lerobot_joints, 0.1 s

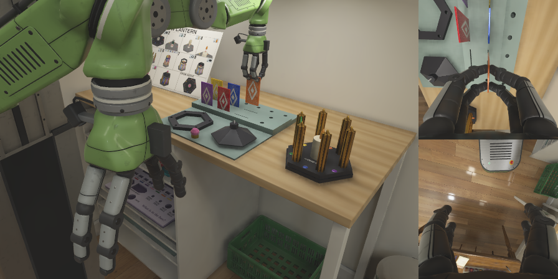R joints -11 -52 91 80 105 165 26, 362 -139 225, 0 0 -100, 0 100 0, 126, tips 18 -74 147, 18 74 147, -18 74 147, -18 -74 147. L joints 75 16 60 20 140 119 -40, 213 711 159, 0 1 -100, 24 97 1, 0, tips 18 6 145, 18 -6 146, -18 -6 146, -18 6 146. Torso joints 841. Base. Camera 586 -384 501, -40 79 -46, 89 45 1
{"right_j1.pos": -11.3, "right_j2.pos": -51.8, "right_j3.pos": 90.6, "right_j4.pos": 79.5, "right_j5.pos": 104.9, "right_j6.pos": 164.9, "right_j7.pos": 26.2, "right_grip.pos": 100, "right_thumb_x.pos": 18.4, "right_thumb_y.pos": -73.8, "right_thumb_z.pos": 146.7, "right_index_x.pos": 18.4, "right_index_y.pos": 73.6, "right_index_z.pos": 146.7, "right_middle_x.pos": -18.4, "right_middle_y.pos": 73.6, "right_middle_z.pos": 146.7, "right_ring_x.pos": -18.4, "right_ring_y.pos": -73.6, "right_ring_z.pos": 146.7, "left_j1.pos": 75.5, "left_j2.pos": 16.2, "left_j3.pos": 60.3, "left_j4.pos": 20.3, "left_j5.pos": 139.7, "left_j6.pos": 118.8, "left_j7.pos": -39.8, "left_grip.pos": 0, "left_thumb_x.pos": 18.4, "left_thumb_y.pos": 6.2, "left_thumb_z.pos": 145.0, "left_index_x.pos": 18.4, "left_index_y.pos": -5.7, "left_index_z.pos": 145.5, "left_middle_x.pos": -18.4, "left_middle_y.pos": -5.7, "left_middle_z.pos": 145.5, "left_ring_x.pos": -18.4, "left_ring_y.pos": 6.2, "left_ring_z.pos": 145.7, "t1.pos": 840.7, "forward.pos": 0.0, "left.pos": 0.0, "turn_left.pos": 0.0}

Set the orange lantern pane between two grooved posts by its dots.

{"right_j1.pos": -11.2, "right_j2.pos": -51.7, "right_j3.pos": 90.5, "right_j4.pos": 79.4, "right_j5.pos": 104.9, "right_j6.pos": 164.9, "right_j7.pos": 26.1, "right_grip.pos": 100, "right_thumb_x.pos": 18.4, "right_thumb_y.pos": -73.8, "right_thumb_z.pos": 146.7, "right_index_x.pos": 18.4, "right_index_y.pos": 73.6, "right_index_z.pos": 146.7, "right_middle_x.pos": -18.4, "right_middle_y.pos": 73.6, "right_middle_z.pos": 146.7, "right_ring_x.pos": -18.4, "right_ring_y.pos": -73.6, "right_ring_z.pos": 146.7, "left_j1.pos": 72.6, "left_j2.pos": 15.0, "left_j3.pos": 67.4, "left_j4.pos": 19.2, "left_j5.pos": 135.0, "left_j6.pos": 126.6, "left_j7.pos": -41.7, "left_grip.pos": 0, "left_thumb_x.pos": 18.4, "left_thumb_y.pos": -24.4, "left_thumb_z.pos": 123.2, "left_index_x.pos": 18.4, "left_index_y.pos": 36.6, "left_index_z.pos": 109.6, "left_middle_x.pos": -18.4, "left_middle_y.pos": 37.9, "left_middle_z.pos": 108.5, "left_ring_x.pos": -18.4, "left_ring_y.pos": -37.6, "left_ring_z.pos": 108.7, "t1.pos": 840.6, "forward.pos": 0.0, "left.pos": 0.0, "turn_left.pos": 0.0}
